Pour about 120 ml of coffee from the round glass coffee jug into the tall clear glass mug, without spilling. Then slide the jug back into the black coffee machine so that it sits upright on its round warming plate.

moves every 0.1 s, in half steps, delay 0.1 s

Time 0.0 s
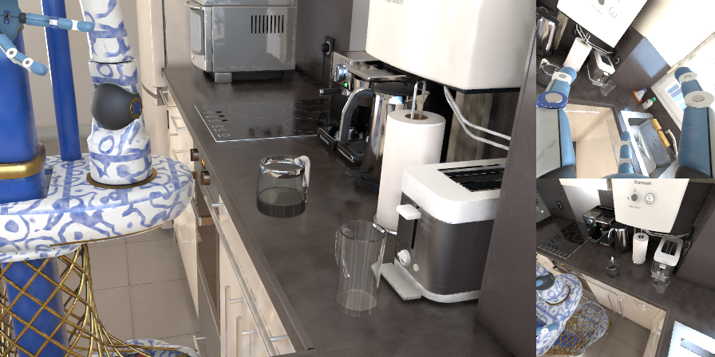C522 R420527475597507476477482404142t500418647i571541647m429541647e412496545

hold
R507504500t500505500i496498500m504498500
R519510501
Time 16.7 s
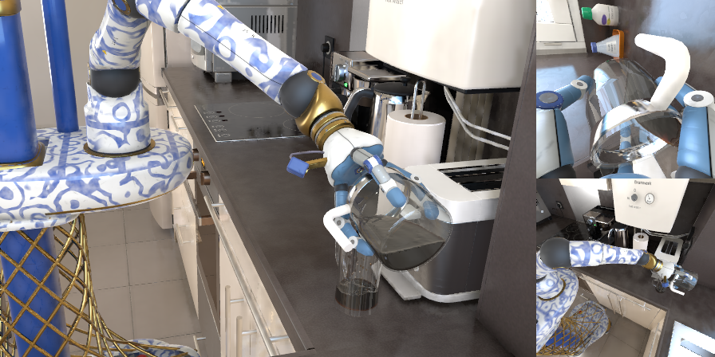C522 R545577412546544423524578558097t500441647i548527646m452528646e449514489

hold
R499498502498500499500
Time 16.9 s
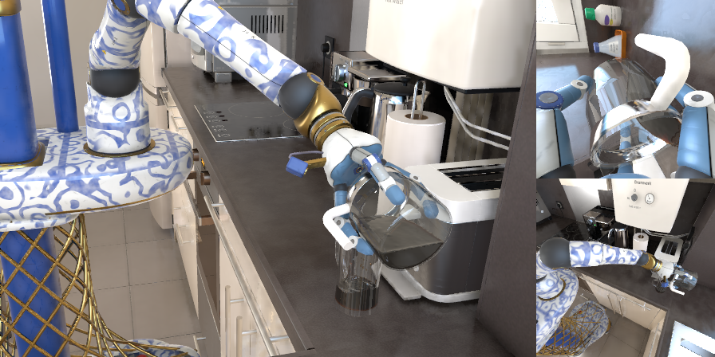C522 R545577412546542422524579557097t500441647i548527646m452528646e449514489

hold
R499498502
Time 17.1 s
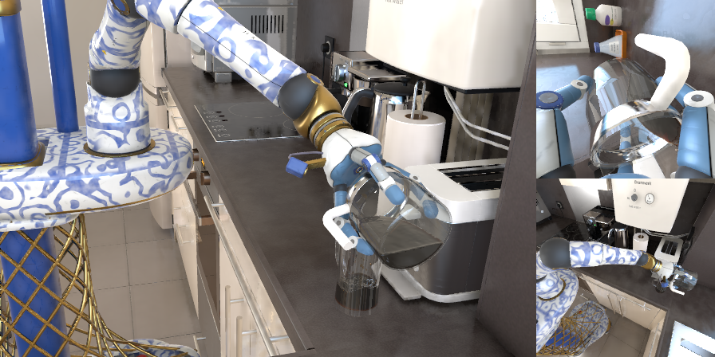C522 R545577412546542422524579557097t500441647i548527646m452528646e449514489

R499498504
hold
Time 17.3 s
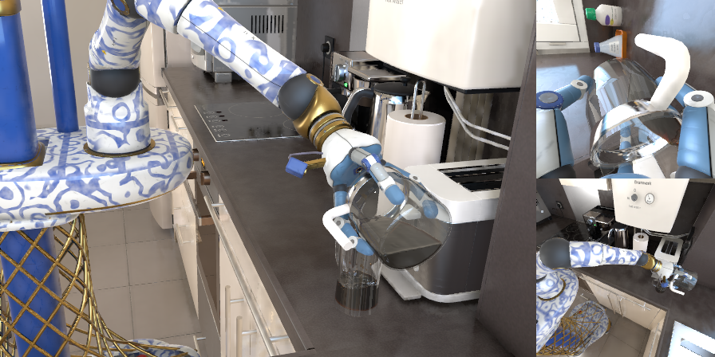C522 R544577413546542422524579557097t500441647i548527646m452528646e448514489

R498498503
R498498503
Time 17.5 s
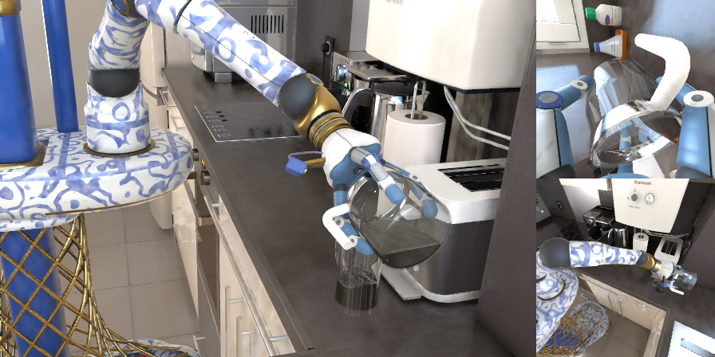C522 R544577413546542422524579557097t500441647i548527646m452528646e448514489

hold
R498496503
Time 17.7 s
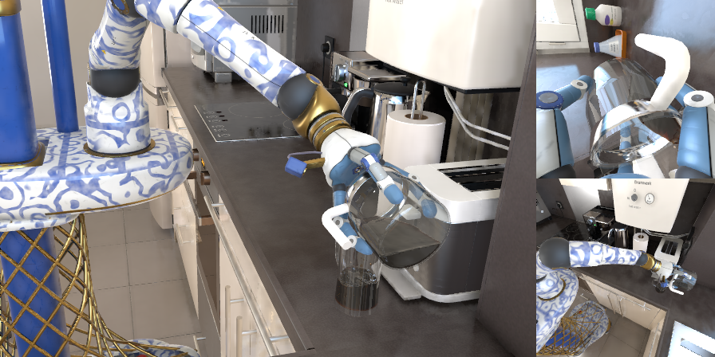C522 R544577413546542422524579557097t500441647i548527646m452528646e448514489

hold
R498498503
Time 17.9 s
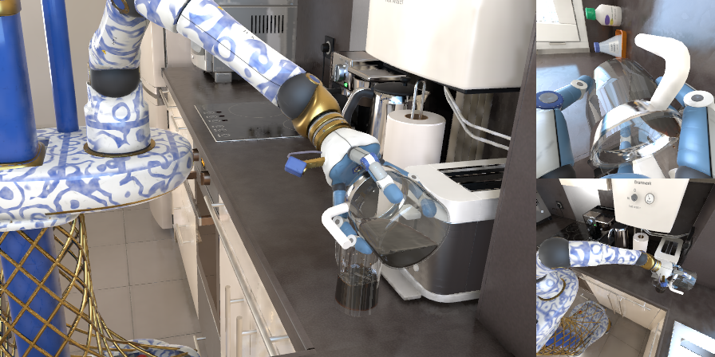C522 R544577413546542422524579557097t500441647i548527646m452528646e448513489

hold
R500500500508502503500
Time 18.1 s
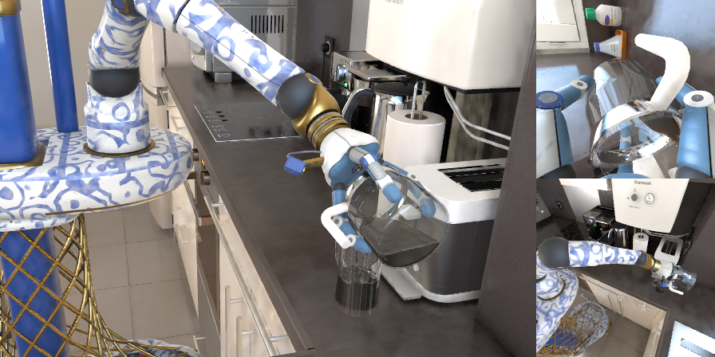C522 R544577414546542422524579557097t500441647i548527646m452528646e448513489

R499502497515502506500
R501502498522500510500
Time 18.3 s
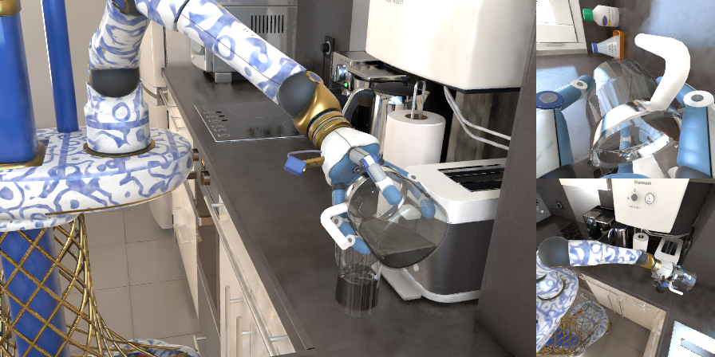C522 R544578413544547424523576561097t500441647i548527646m452528646e449513490

R501502496526500511500
R503498495529500511500
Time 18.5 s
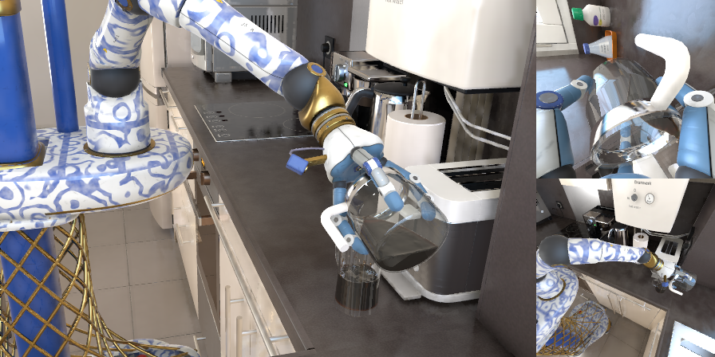C522 R544578413542556429520571568097t500441647i548527646m452528646e450513491

R503498495532500510500
R502494497534500511500
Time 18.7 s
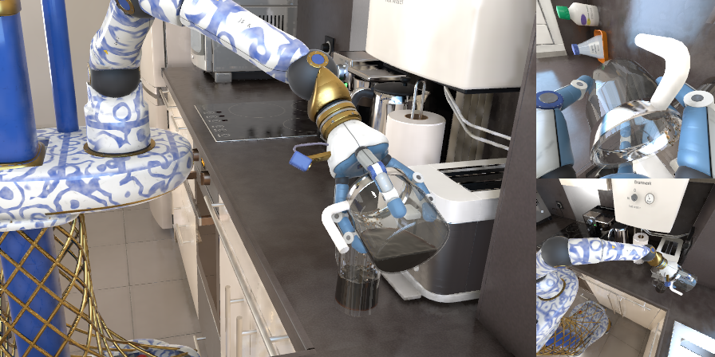C522 R545578412540565436518563575097t500441647i548527646m452528646e450515489

R501494496531498512500
R503490495525498510500
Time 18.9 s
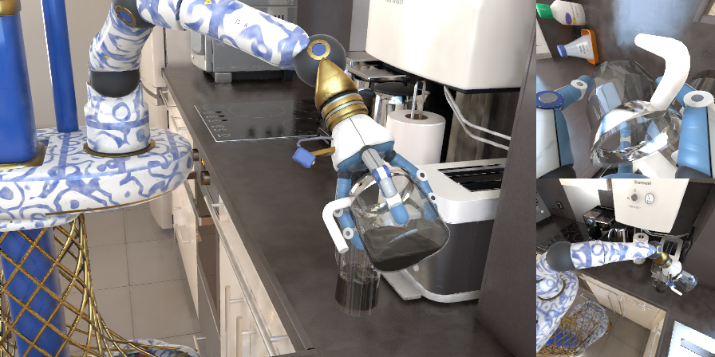C522 R544578412537574444515555582097t500441647i548527646m452528646e451520486

R503490495519498508500
R502492497511500505500
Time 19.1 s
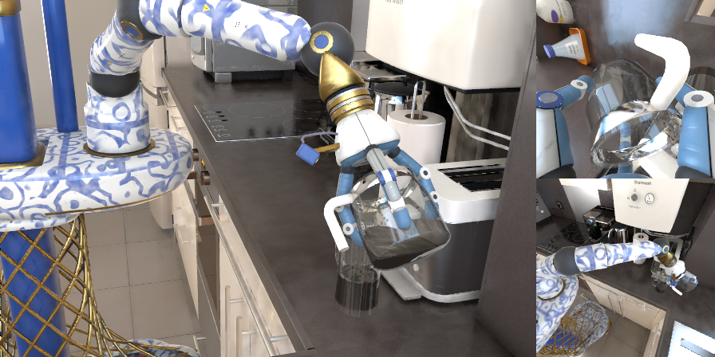C522 R545577412535579450513549586097t500441647i548527646m452528646e454524485

hold
R500498500500500500500
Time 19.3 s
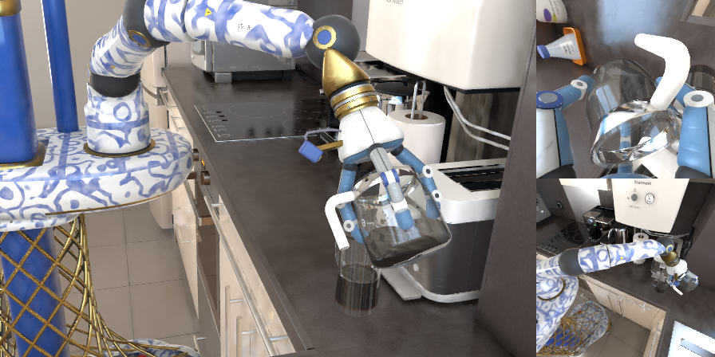C522 R545577411534581452513547587097t500441647i548527646m452528646e455525485

hold
hold
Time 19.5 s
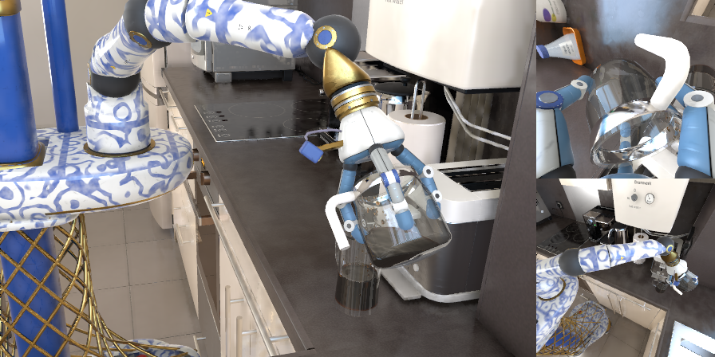C522 R545577411534581452512547587097t500441647i548527646m452528646e455525485

R499496502
hold
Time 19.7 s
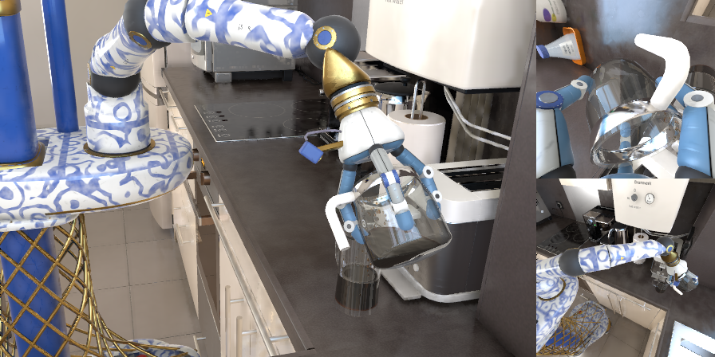C522 R545577411534581451513547587097t500441647i548527646m452528646e455525485

hold
hold
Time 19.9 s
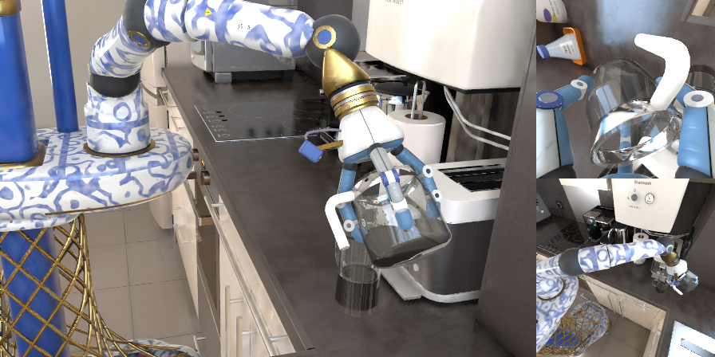C522 R545577411534580451513547587097t500441647i548527646m452528646e455525485

hold
R493490503
